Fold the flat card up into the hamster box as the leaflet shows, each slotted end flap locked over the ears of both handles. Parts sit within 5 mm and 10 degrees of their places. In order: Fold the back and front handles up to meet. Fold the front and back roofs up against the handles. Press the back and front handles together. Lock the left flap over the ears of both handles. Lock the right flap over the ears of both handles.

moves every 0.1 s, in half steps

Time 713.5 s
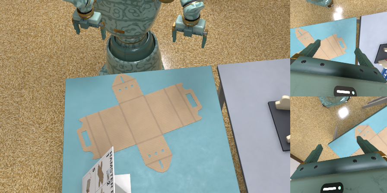C557 R432813535500600499596499471110e365760566 L535804512499600500596501471110e574747573

hold
R500494502 L500494502e495488505
R501482504e503480507 L501482504e488466513
R501466504498500500500e505464513 L501466504498500500500e485446515
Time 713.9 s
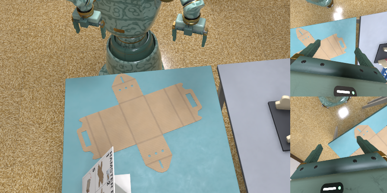C557 R432810535500600500596500471110e366758566 L535801512499600500596501471110e573744574

R501452504e507452517 L501452506e484436513
R501446504e510448518 L501444504e484434511
R500446502e510448518 L500446500e487440509
R498454500e507454515 L500454500e493448505
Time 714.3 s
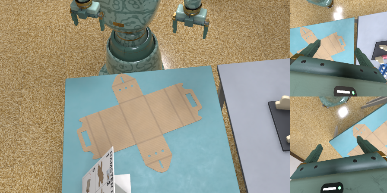C557 R432799536500600499596499471110e368747570 L535789512499600500596501471110e570730577

R500456500e507456513 L500458500e496454503
R500460500e507458513 L500458500e498456500
R500460500e507458513 L500458500e498458500
R500460500e506458511 L500460500e498458500
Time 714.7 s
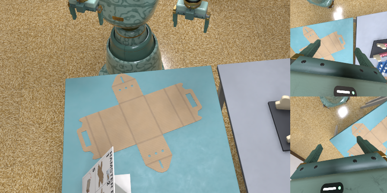C557 R432790535500600499596499471110e369737573 L535780512499600500596501471110e569720577

R500460500e508460511 L500462500e498458498
R500466500e506462509 L500466500500500500500e499460496
R500478498502500500500e503470506 L500478498e501468494
R500494498 Le501486494
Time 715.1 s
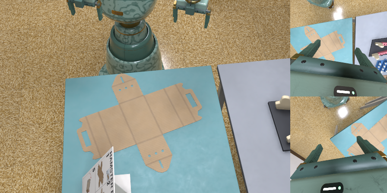C557 R432784535500600500596500471110e370729575 L535775512499600500596501471110e569712576

L498498498500500500500
hold
hold
hold
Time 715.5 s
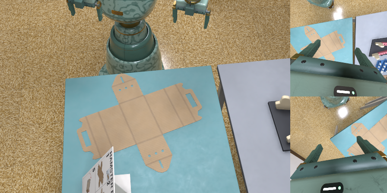C557 R432784535500600500596500471110e371729575 L535775512499600500596501471110e568712576

B501500501
B504503505
L500500500 B508506513
B513510520
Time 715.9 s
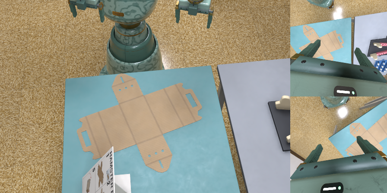C557 R435784531500600500596499474110e372729571 L539775511499600500596501473110e570712576

B518513527
B521516532
B523517535
B524518537
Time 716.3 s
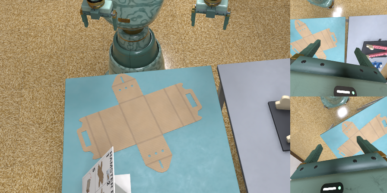C557 R447784519500600500598500482110e382729552 L552775508499600500598501481110e579712576

B524519537
B523518535
B521516532
B517512526
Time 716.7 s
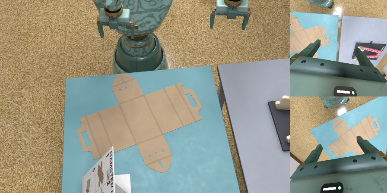C557 R466784505500600500600500493110e396729532 L572775506499600500600501493110e589712576

B513509519
B508506511
hold
hold
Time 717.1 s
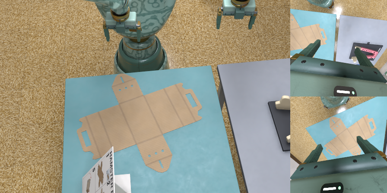C557 R471784502500600500600500496110e401729525 L576775506499600500600501496110e592712577

hold
hold
R500500500
hold
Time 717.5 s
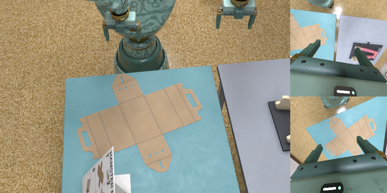C557 R470784502500600500600500496110e401729526 L576775506499600500600501496110e592712577

hold
hold
E493511
E481529
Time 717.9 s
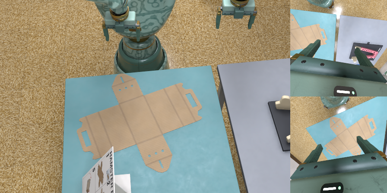C557 R470784502500600500600500496110e401729526 L576775506499600500600501496110e592712577

E473543
E475539
hold
hold
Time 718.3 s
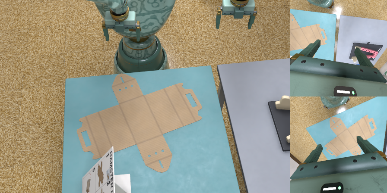C557 R470784502500600500600500496110e401729526 L576775506499600500600501496110e592712577

hold
hold
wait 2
R496500500500504500496 L498500498500502500496
R478500497500518500500 L483502489500516500500e513516481
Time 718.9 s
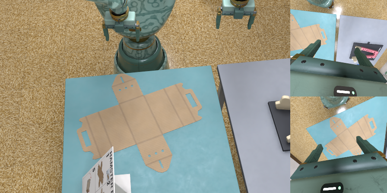C557 R470784502500600500600500495108e400729526 L576775506499600500600501495108e592712576

R456502494500538500490 L469508478500534500490e522532463
R431508492500558500500 L456522466500550500500e515532447
R415514488500574500493 L448536459500564500493e505528436
R409522487500580500500 L450550461500570500500e503530436
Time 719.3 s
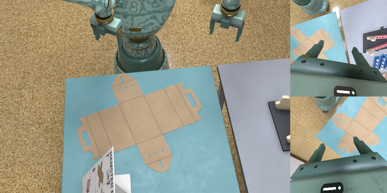C557 R454786500501600500586499449091e389731529 L566781498500600500589501454091e595718566

R411532489500582502492 L456560466500570500492e505536440
R419540490500580502500 L462566472500570500500
R423546490500582502493 L467574476498572500493
R425556490500582502500 L471576480498570500500
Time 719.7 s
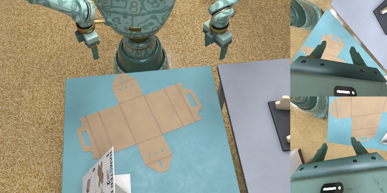C557 R436796497500600500540500408076e375738534 L558796492500600501554500416076e596726553

R431562492500580500493 L475576481500570502493
R436568493500580500500 L479580483500572502500
R442572493500580502492 L481580485498572500492
R448574493500580502500 L483580487498570500500
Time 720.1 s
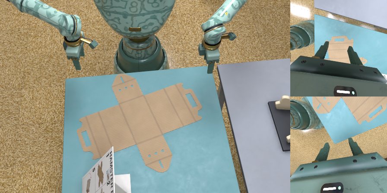C557 R422811495500600500480500402061e365748537 L553813488500600501503501400061e596735543

R452578495498580502493 L483580489500570500493
R456580496498580502500 L485580491500570502500
R462582496500580500492 L487580491498568502492
R464586496500582500500 L489584491498570500500e484532469
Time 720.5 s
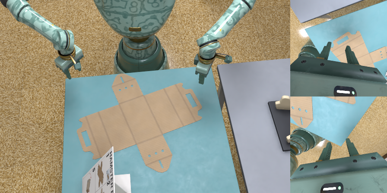C557 R413830494500600501427501431046e359759540 L550831485500600501453501412046e594746536

R468586496498580502493 L488582493498570500493e480526469
R470586496498582502500 L490582493498572500500e474528465
R474584497498580500496 L492580494500570500496e476528467
R480572497498566500500 L494566494500558500500
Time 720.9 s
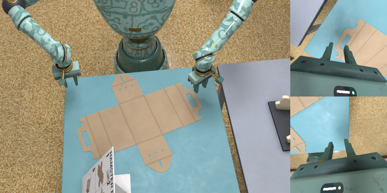C557 R407848493500600501401500484035e358771541 L548849484500600501415501447035e589752528

R484554499498550502500 L496550496498544500500e491526486
R492530500498530502500 L498530500498526502500e491512490
R496514502500514500500 L500514502500514500500e494504494
R498506500500506500500 L500504500
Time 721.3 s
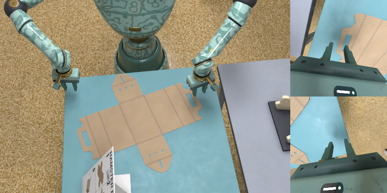C557 R405855493500600501400500504035e358775542 L548855484500600500407500462035e587756526

hold
hold
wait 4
L502498502
hold
